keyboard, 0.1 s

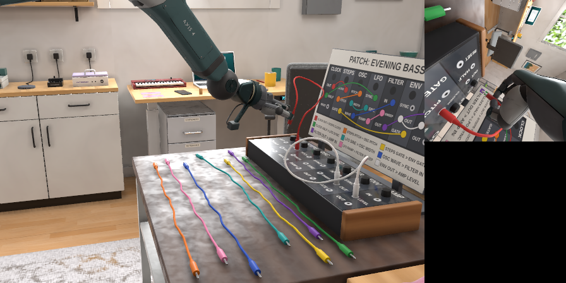R 217 249 1086, 92 39 -11, 9 7 99, 0, tips 18 36 106, 19 55 108, 6 45 62. Camera 1188, 0 28 96, 100 1 0

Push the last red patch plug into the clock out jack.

> f6 index 0 2 0
